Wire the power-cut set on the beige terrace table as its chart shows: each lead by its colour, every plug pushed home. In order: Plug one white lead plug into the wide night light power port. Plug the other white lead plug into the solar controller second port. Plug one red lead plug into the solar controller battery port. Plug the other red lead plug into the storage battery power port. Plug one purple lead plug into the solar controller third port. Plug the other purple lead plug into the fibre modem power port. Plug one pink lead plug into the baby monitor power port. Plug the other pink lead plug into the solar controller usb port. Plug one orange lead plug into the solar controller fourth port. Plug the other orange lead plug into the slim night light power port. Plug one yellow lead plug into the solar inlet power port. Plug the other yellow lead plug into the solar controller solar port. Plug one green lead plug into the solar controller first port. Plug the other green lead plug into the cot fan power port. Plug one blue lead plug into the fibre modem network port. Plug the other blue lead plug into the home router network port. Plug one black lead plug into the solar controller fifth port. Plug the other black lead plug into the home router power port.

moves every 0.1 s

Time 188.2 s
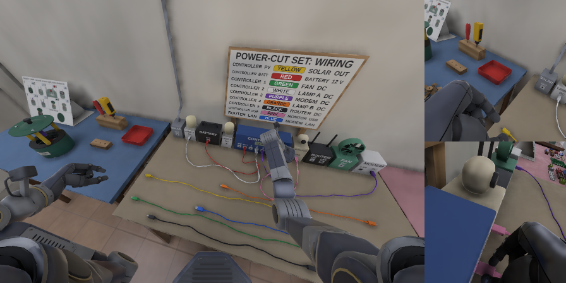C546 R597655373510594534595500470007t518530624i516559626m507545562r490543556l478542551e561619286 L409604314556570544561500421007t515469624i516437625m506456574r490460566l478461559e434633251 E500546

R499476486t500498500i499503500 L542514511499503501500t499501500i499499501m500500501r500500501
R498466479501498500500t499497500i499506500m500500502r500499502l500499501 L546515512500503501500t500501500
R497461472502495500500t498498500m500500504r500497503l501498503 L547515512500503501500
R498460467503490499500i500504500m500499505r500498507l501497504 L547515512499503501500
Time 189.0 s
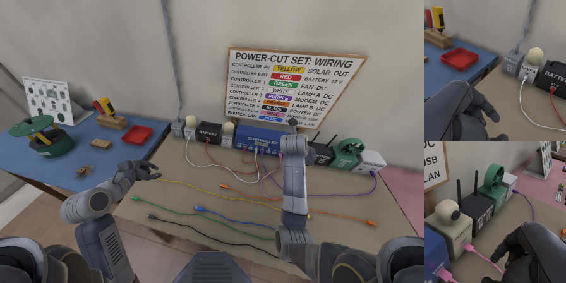C546 R596626350501589545600501496012t516528624i515566626m507544571r490541563l479539557e561630267 L449617325558574536553500415009t515470624i515436626m506456574r490460566l478461559e453634231 E500546

R500474469506482500500t499500500m500500502r500500502l500500502 L547515513500503502500
R501476470506483501500r500500502 L547515513500504502500
R501478471506483502500m499500502l500500501 L546515513499504502500
R501479472506482502500r500499501 L546515513499504502500
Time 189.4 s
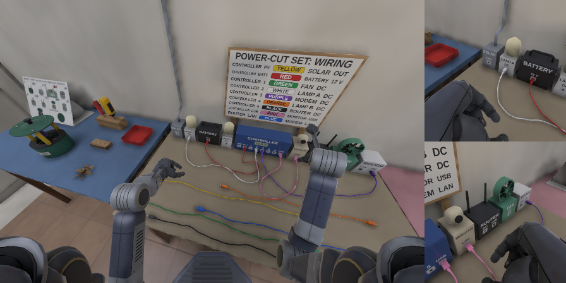C546 R595616337487585551597501522012t515527624i515566626m507544573r490541565l478539559e560633258 L470624331557576531548500412009t515470624i515436626m506456574r490460566l478461559e450634229 E500546

R501481473506482502500r500499501 L547516513499504502500
R502482473506483502500 L547516513499504502500
R502483474506483503500 L546516514499504502500
R501484475506482503500 L546516513499505502500
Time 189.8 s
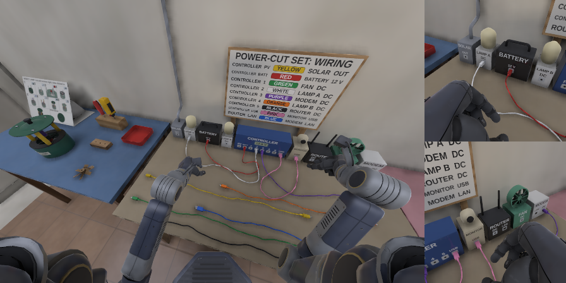C546 R595607326471579553588501547012t515527624i515566626m506544574r490540566l478539559e560633254 L490631337556578526543500410009t515470624i515436626m506456574r490460566l478461559e444635239 E500546

R501486476505482503500 L546516513499505502500
R501488478505482504500e516497503 L545517513500505502500
R501490480505483505500 L542517512500505502500e496495538
R501493483504486504500 L535516509499504502500
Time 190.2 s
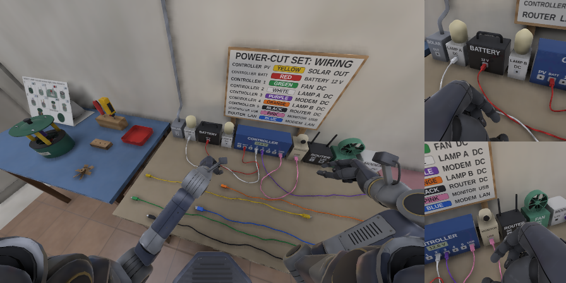C546 R595602316453573550573500568012t515528624i515566626m506544574r490540566l478539559e566632255 L510639342555580521535500406009t515470624i515436626m506456574r490460566l478461559e442634255 E500546

R501496487503488503500 L526514507499503502500
R500500491502491503500 L518512505500503501500
R500503493501494502500 L511511503500502500500
L505507501
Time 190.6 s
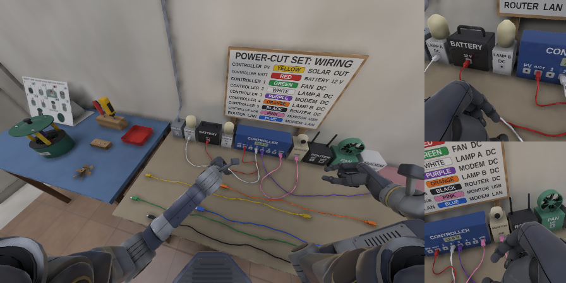C546 R595601312444570545563501578012t515528624i515566626m506544574r490540566l478539559e569631256 L519645344554582518532500405009t515470624i515436626m506456574r490460566l478461559e442632263 E500546

hold
hold
hold
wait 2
L500500499 B500495495
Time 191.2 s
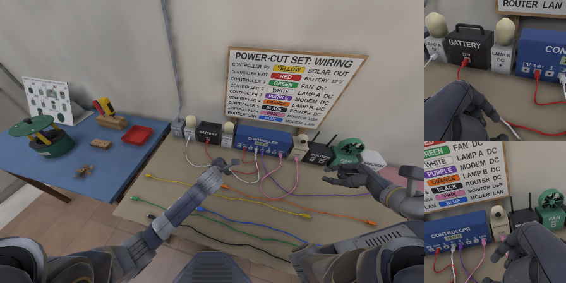C546 R595602311444570544563501578012t515528624i515566626m506544574r490540566l478539559e569631256 L520645345555582518532500405009t515470624i515436626m506456574r490460566l478461559e443632263 E500546

B499485486
B498474477
B497465468
B495457460
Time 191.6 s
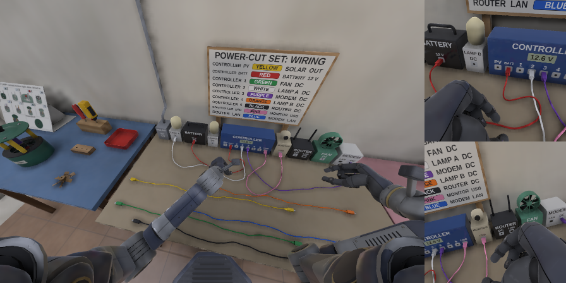C546 R595602311444570544563501578012t515528624i515566626m506544574r490540566l478539559e566631257 L520645345555582518532500405009t515470624i515436626m506456574r490460566l478461559e440632262 E500546

B494450453
B494444448
B494440444
B493438442
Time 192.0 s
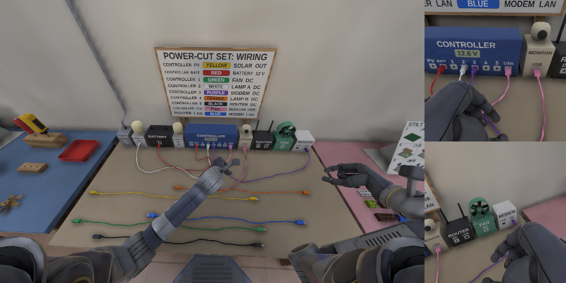C546 R595602311444570544563501578012t515528624i515566626m506544574r490540566l478539559e565631257 L520645345555582518532500405009t515470624i515436626m506456574r490460566l478461559e438632262 E500546

B492437442
B492439443
B493442446
B494447450
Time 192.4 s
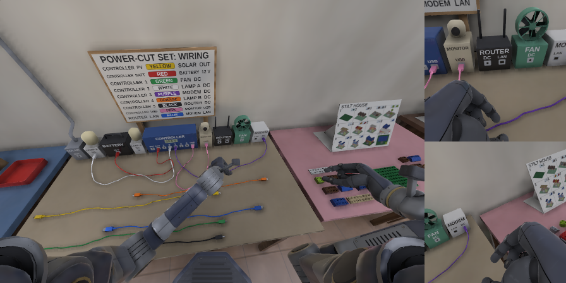C546 R595602311444570544563501578012t515528624i515566626m506544574r490540566l478539559e565631258 L520645345555582518532500405009t515470624i515436626m506456574r490460566l478461559e438632262 E500546

L498499499 B495453456
B496462464
B498471472
B499480481
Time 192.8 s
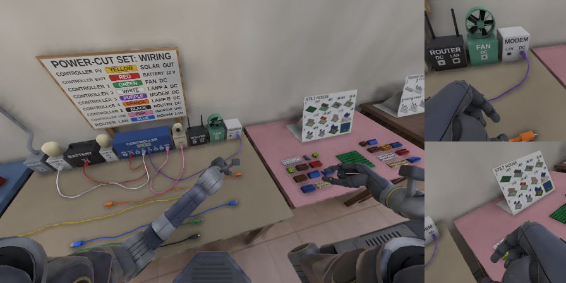C546 R595602311444569545563501578012t515528624i515566626m506544574r490540566l478539559e566631257 L519645345554582518532500405009t515470624i515436626m506456574r490460566l478461559e440632263 E500546

B499490491
hold
hold
hold
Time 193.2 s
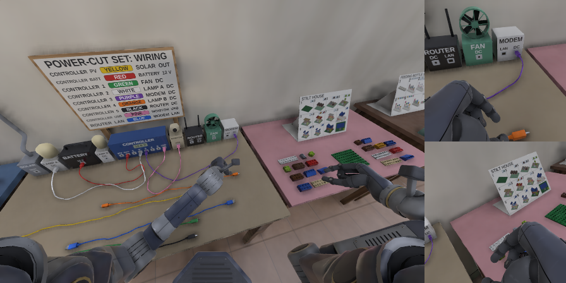C546 R595601311444570544563501578012t515528624i515566626m506544574r490540566l478539559e569631256 L520645345555582518532500405009t515470624i515436626m506456574r490460566l478461559e443632263 E500546

hold
hold
hold
hold
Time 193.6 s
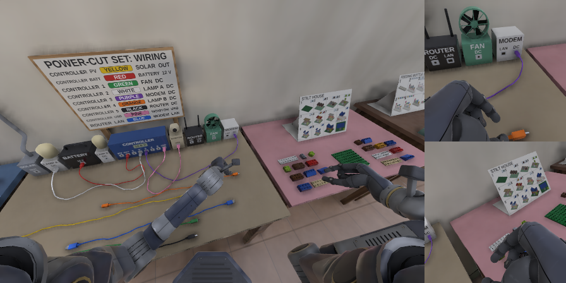C546 R595602311444570544563501578012t515528624i515566626m506544574r490540566l478539559e569631256 L520645345555582518532500405009t515470624i515436626m506456574r490460566l478461559e443632263 E500546

L503506502
L509514505500501500500
L513519507500502500500
L514522508500503500500
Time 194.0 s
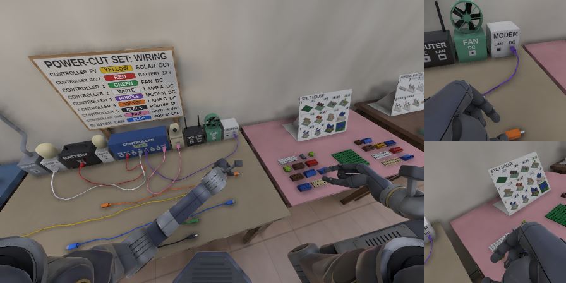C546 R595602311444570544563501578012t515528624i515566626m506544574r490540566l478539559e569631256 L524652347555582517530500405009t515470624i515436626m506456574r490460566l478461559e443631265 E500546

L512522507
L509520505500501500500
L506517503
L503513501
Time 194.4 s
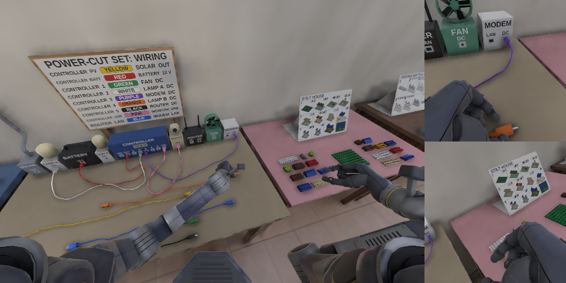C546 R595602311444570544563501578012t515528624i515566626m506544574r490540566l478539559e569631256 L528660349555582516528500404009t515470624i515436626m506456574r490460566l478461559e445630268 E500546

L501510500
L500508499
L500504499
hold
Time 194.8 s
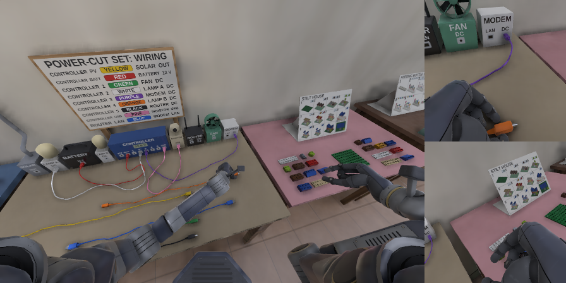C546 R595602311444570544563501578012t515528624i515566626m506544574r490540566l478539559e569631256 L528663350555582516528500404009t515470624i515436626m506456574r490460566l478461559e445630268 E500546

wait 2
Lt500496500i501506500
hold
Lt500496500i501506500
L499500500t500496500i501506500
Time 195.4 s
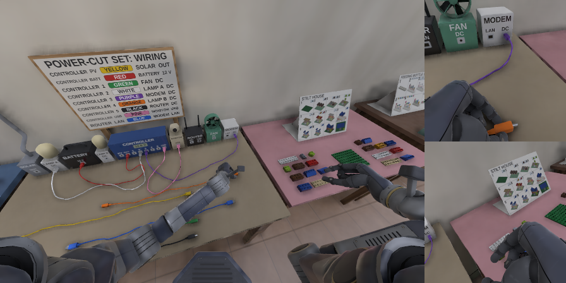C546 R595602311444570544563501578012t515528624i515566626m506544574r490540566l478539559e569631256 L528663350555582516528500404003t515467624i516441626m506456574r490460566l478461559e445630268 E500546

Lt500498499i501505498
Lt501490497i502512496m500500498r500500498l501500499
L500500499t502482493i503517492m500500497r500500497l501500497
Lt502480492i503518492m500500497
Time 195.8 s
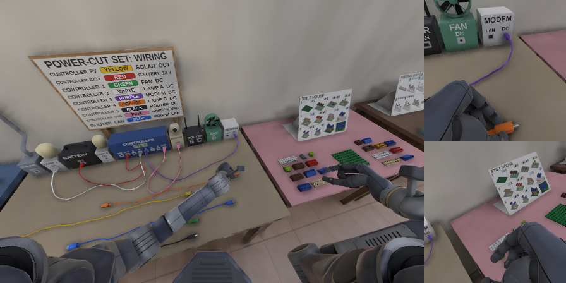C546 R595602311444570544563501578012t515528624i515566626m506544574r490540566l478539559e569631256 L528663350555582516528500404001t516466624i517443625m506456572r490460564l479461558e445630268 E500546

Lt502480493i503519492m500500497r500500497
Lm500500497r500500497l500500498
Lm500500497l500500498
Lm500500497r500500497l500499498
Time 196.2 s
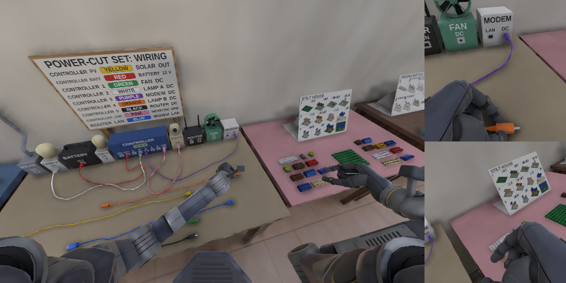C546 R595602311444570544563501578012t515528624i515566626m506544574r490540566l478539559e569631256 L528663350555582516528500404000t515465624i521443626m506456569r490460561l479460555e445630268 E500546

hold
Lt504482493m500500497r500499497l500499498
hold
L498495499t505483494m500500497r500499498l500499498
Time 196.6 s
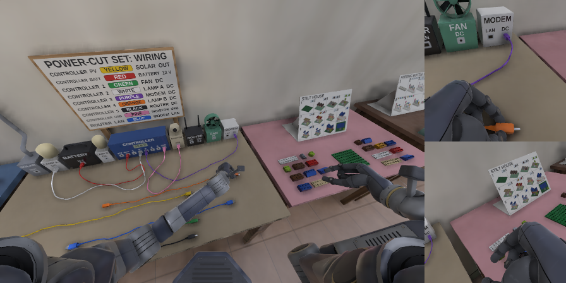C546 R595602311444570544563501578012t515528624i515566626m506544574r490540566l478539559e569631256 L528663350555582516528500404000t514464623i521443626m506456565r490459558l479459553e445630268 E500546

L495485499
L488475499500498500500t506484494i498518492m500499498r500499499l500499498
L479468499500496500500
L469466500500492500500t506484494r499499499
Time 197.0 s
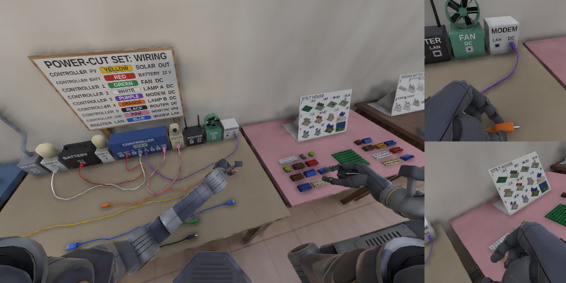C546 R595602311444570544563501578012t515528624i515566626m506544574r490540566l478539559e569631256 L524656350555582517530500405001t515465624i518443626m506456563r490459557l478458551e444631266 E500546

L460468501500488500500i502516494r499499499e493503490
L454472501500485500500t503484494e493503489
L451477502500484500500
L449481503500483500500t500484495r500499500
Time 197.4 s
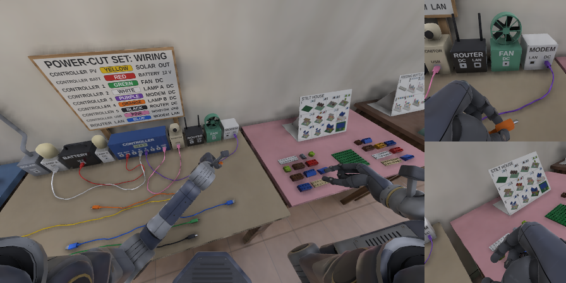C546 R595602311444570544563501578012t515528624i515566626m506544574r490540566l478539559e569631256 L504641351550582529550500413001t520465624i517443626m507455563r490458556l478458551e442632261 E500546

L448484503500482500500
L447487504500482501500
L447489505500481501500
L448492505500481500500
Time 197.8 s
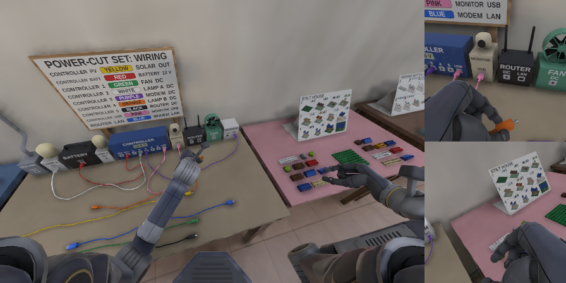C546 R595602311444570544563501578012t515528624i515566626m506544574r490540566l478539559e569631256 L481635354540582541572500430001t519465624i517442626m507455563r490457556l478458551e441633257 E500546

L450494506500481500500
L452496506500481500500t499485495i502517493
L454498506500480501500
L455500506500480501500
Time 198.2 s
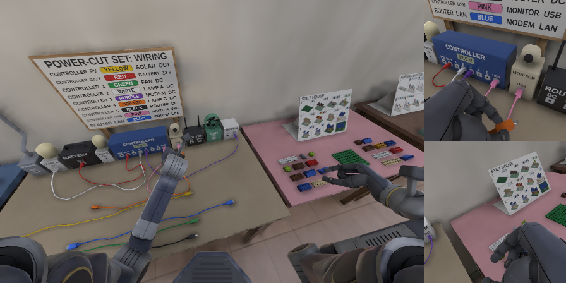C546 R595602311444570544563501578012t515528624i515566626m506544574r490540566l478539559e569631256 L459634357527582551589500454001t519465624i518443626m507455563r490457556l478458551e441633257 E500546

L457501507500481500500e494497510
L460502507500481500500e493497512
L462503507500481501500
L464505507500481501500
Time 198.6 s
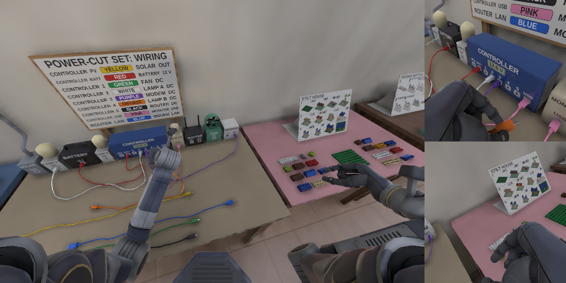C546 R595602311444570544563501578012t515528624i515566626m506544574r490540566l478539559e569631256 L441635361511582556598500481001t518465624i518443626m507455563r490457556l478458551e439632262 E500546

L466506508500481500500
L468508508500481500500
L471509508500481500500
L473510509500481500500
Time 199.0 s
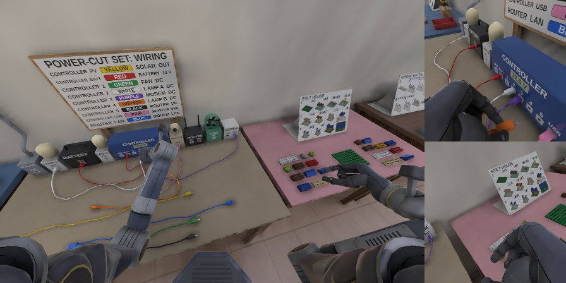C546 R595602311444570544563501578012t515528624i515566626m506544574r490540566l478539559e569631256 L426638364494582557600500510001t518465624i518443626m507455563r490457556l478458551e437629269 E500546

L476512510500481500500
L479514511500481501500
L482516511500481501500
L486518512500483500500
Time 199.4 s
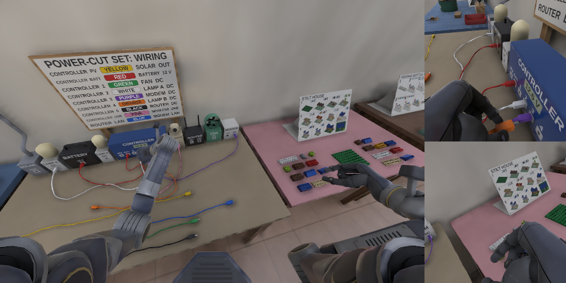C546 R595602311444570544563501578012t515528624i515566626m506544574r490540566l478539559e569631256 L416645369478582553592501538001t518465624i518443626m507455563r490457556l478458551e438624279 E500546

L491518512500486500500
L496518511500491500500
L500517510
L503515509
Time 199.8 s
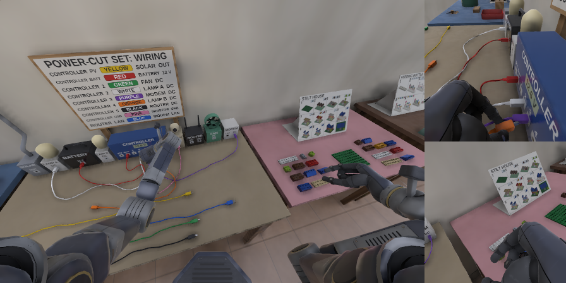C546 R595602311444570544563501578012t515528624i515566626m506544574r490540566l478539559e569631256 L413653375470582549586501551001t518465624i518443626m507455563r490457556l478458551e440619287 E500546

L503511507
L503507504
hold
hold
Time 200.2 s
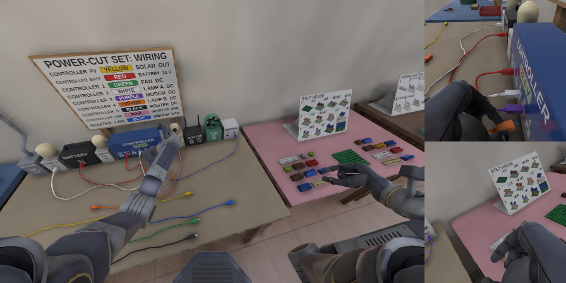C546 R595602311444570544563501578012t515528624i515566626m506544574r490540566l478539559e569631256 L414656377470582549586501551001t518465624i518443626m507455563r490457556l478458551e441618289 E500546

hold
L499500499499504499500
L499499500499508499500
L499499500499509499500t500484494
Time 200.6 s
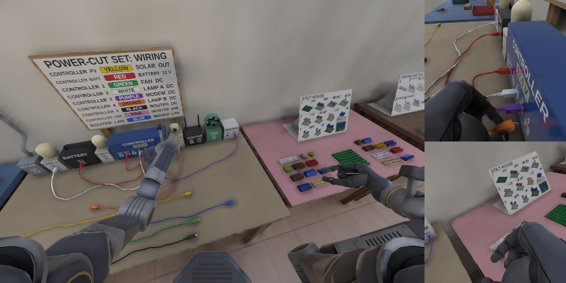C546 R595602311444570544563501578012t515528624i515566626m506544574r490540566l478539559e569631256 L414656377475583550590500544001t518465624i518443626m507455563r490457556l478458551e440619288 E500546

L499499500498510499500
L499499500498510499500
L499500500498509499500e492503493
L499499500499505499500
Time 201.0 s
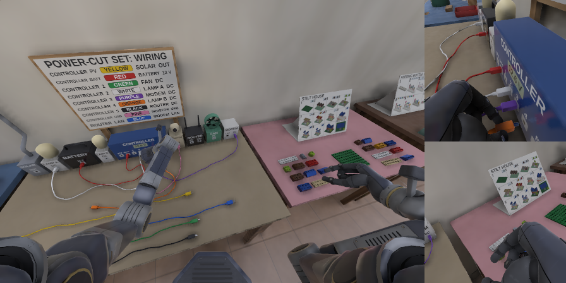C546 R595602311444570544563501578012t515528624i515566626m506544574r490540566l478539559e569632256 L414656378483585550595500532001t517465624i518443626m507455563r490457556l478458551e437621284 E500546

hold
L500500499
hold
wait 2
L500499501499497500500
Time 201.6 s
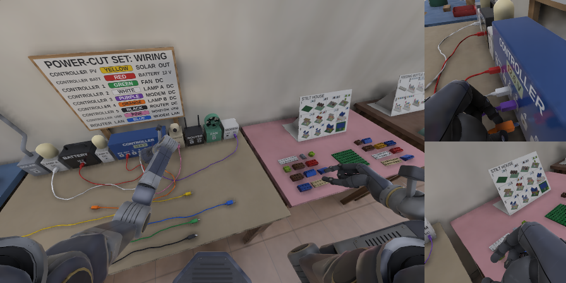C546 R595602311444570544563501578012t515528624i515566626m506544574r490540566l478539559e569632256 L414656378484585550595500531001t517465624i518443626m507455563r490457556l478458551e437621284 E500546

L500499503498495500500
L499499504499496500500
L499500503
L499499503
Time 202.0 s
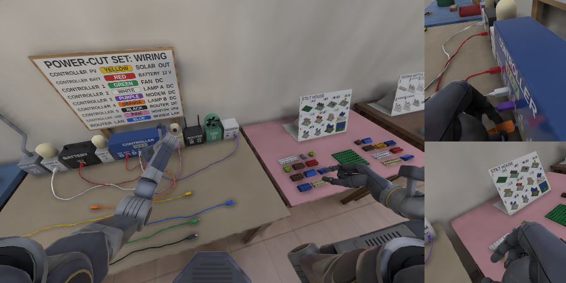C546 R595602311444570544563501578012t515528624i515566626m506544574r490540566l478539559e569631256 L414656379481586548593501536001t517465624i518443626m507455563r490457556l478458551e438619288 E500546

L499499503
L499499502
L499499501
hold
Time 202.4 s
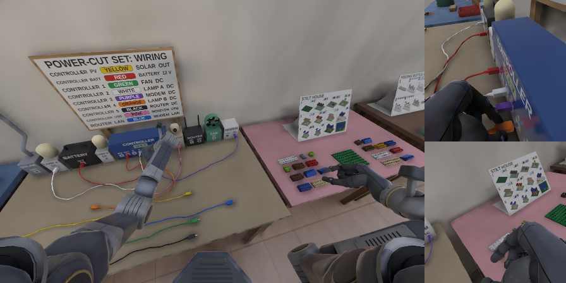C546 R595602311444570544563501578012t515528624i515566626m506544574r490540566l478539559e569631256 L414656381481586548593501536001t516465624i518443626m507455563r490457556l478458551e438618289 E500546

hold
L499500502500499500500t504477491i503524489
L500500503500497500500t504475490i503525488
L500500505500495500500t505475489i504526488
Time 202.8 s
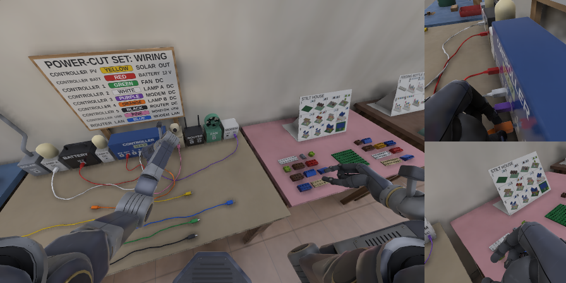C546 R595602311444570544563501578012t515528624i515566626m506544574r490540566l478539559e569632256 L414656381480586547592501538001t515465624i516443625m507455563r490457556l478458551e438617291 E500546

L499500506500494500500t505474489
L499499507500495500500
L499499507501495500500t506475490
L499500507501496500500t507476490i505527487
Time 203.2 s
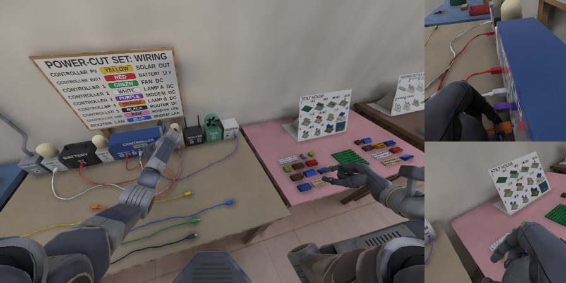C545 R595602312444570545563501578012t515528624i515566626m506544574r490540566l478539559e569632256 L414656383476586545589501546000t513463623i516442626m507455563r490457556l478458551e440613296 E500546

L499500508501497500500
hold
hold
hold
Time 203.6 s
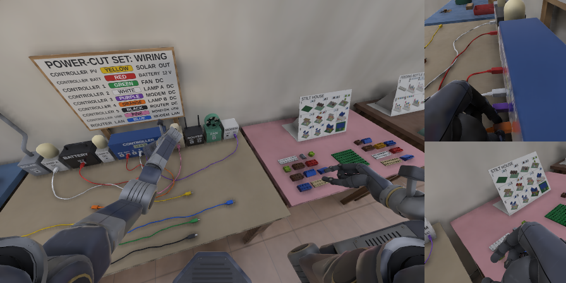C546 R595602311444570545563501578012t515528624i515566626m506544574r490540566l478539559e569632256 L414656384474586544587501549000t513463623i516442626m507455563r490457556l478458551e441610298 E500546

L499500502501504499500
L498500499501508499500t509477490
L498500497500510500500
L499500495500509501500
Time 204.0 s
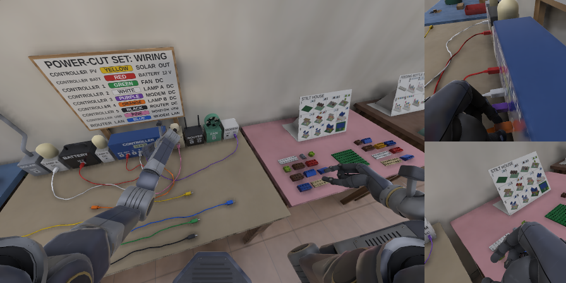C546 R595602311444570544563501578012t515528624i515566626m506544574r490540566l478539559e569632256 L413656383479586546591500541000t515464624i517442626m507455563r490457556l478458551e439615293 E500546

L500500496500506500500
L500499497500502500500
hold
hold
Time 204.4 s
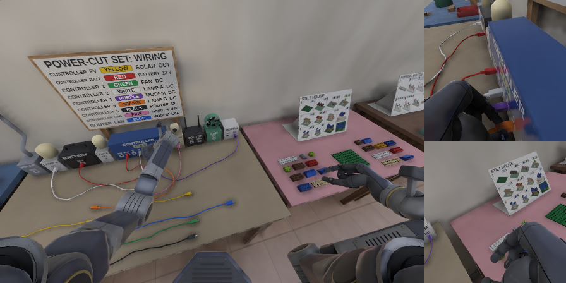C546 R595602311444570544563501578012t515528624i515566626m506544574r490540566l478539559e569631256 L413656382481586547593501536000t518464624i517443626m507455563r490457556l478458551e438617290 E500546

R501503496 Lt503481493i503521491
R502507493500501499500t500505499i500494499m500500499r500500499 L500497497t501493498i501507498
R502509491t500502500i500498500m501500500r500501500 L500487492t500501500i501499500
R502510489499501499500t501506499i501494498m500500499r500500499 L501476484t500502500i501498500
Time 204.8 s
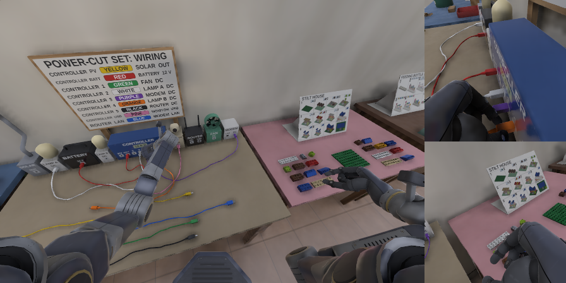C546 R596604309445570545563500577008t515530624i516563625m506544574r490540566l478539559e566632253 L414655381481586547593501536002t518466624i517442626m507455563r490457556l478458551e438617289 E500546

R504511487499502499500t500499500i499501500m500500501r500500501 L500465475501502500500t500503500i500497500
R504513487499502499500i499501500 L499461469501505500500t499505500i499493500m500500502r500500503l500501501
R504515487499502498500t500498501 L497460465502510500500t498504500m500501507r500500504l501502505
R504516485498503498500 L495462462503514501500i499497499m500501505r500504505l500502504
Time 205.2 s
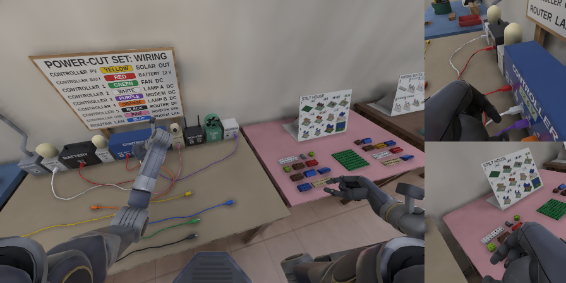C546 R598610304447572545565500576009t515530624i515563625m506544574r490540566l478539559e561634250 L413638369486585551596500528008t517469624i516437626m507456565r490457558l478459552e435624279 E500546

R505515484498503498500 L494465460503517501500i499499500m500503505r500502506l501502506
R505515484498503498500 L494468461504518501500m500500505r500500503
R505516484498503498500 L494471463504519501500m500500505r500499503l501500504
R505517484498503497500 L493474465504519500500r500500502l500500502
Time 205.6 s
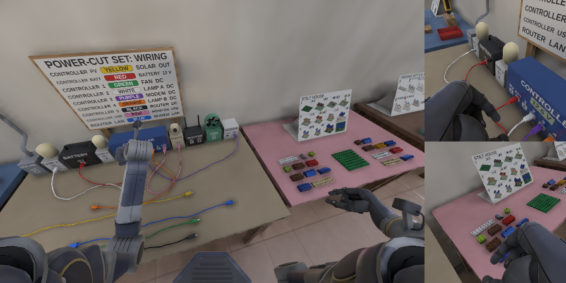C546 R600617298452575545569501572009t515530624i515564625m506544574r490540566l478539559e555635246 L411624353499582557600500501009t516470624i516435626m507457572r490459564l479461558e435631262 E500546

R504517485498503497500 L493476467504518499500m500500502r500501502
R504516485498503498500 L493477467504518499500l500500501
R505516485498503498500 L493478468504519500500
R504516486498503498500 L493480469503519499500r500500501
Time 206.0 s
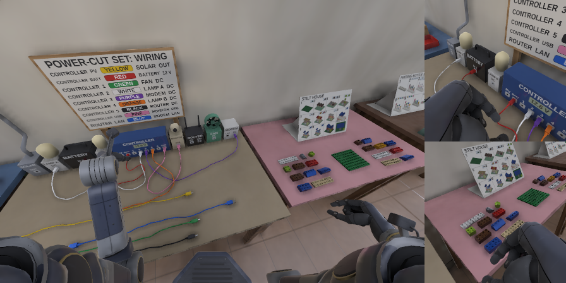C546 R602625291456578545572500569009t515530624i515564625m506544574r490540566l478539559e549635242 L409614339517578560596500474009t516470624i516436626m507457574r490460565l478461560e438634251 E500546

R504515488498503498500 L493482470503518499500
R503514489498503498500 L494483471504518499500
R503512491498503498500 L494484472503519498500
R502511492 L494485474503519497500e482498504
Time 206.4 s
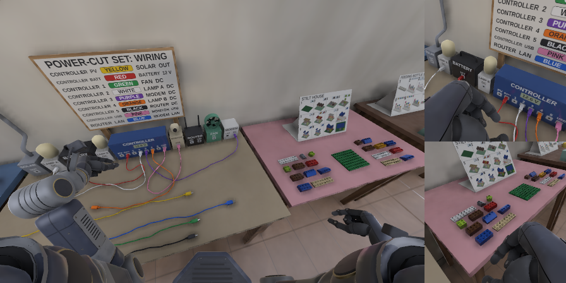C546 R604631287461580545575500566009t515530624i515564625m506544574r490540566l478539559e543634240 L407606326534575557586500449009t516470624i516436626m507457574r490460566l478461560e437634250 E500546

R502510493499502499500 L494488475503519497500
R501510494499502499500 L494490477503518498500
R501509496499502498500 L495492481502516498500
R501508497 L497496486502513498500
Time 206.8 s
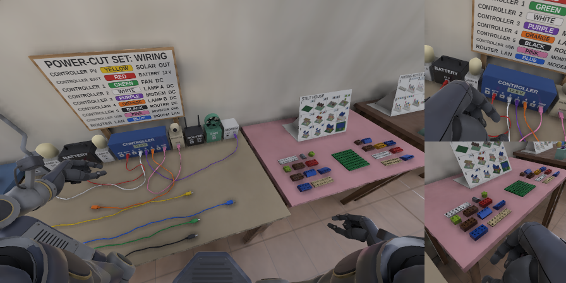C546 R605635284463582545577500564009t515530624i515564625m506544574r490540566l478539559e539634238 L405601316550571549569500428009t516470624i516436626m507457574r490460566l478461560e429632251 E500546

R501507498 L498500490501509498500
R501506499 L499503493501506498500
L499502496
R500501499 L500501499500501500500
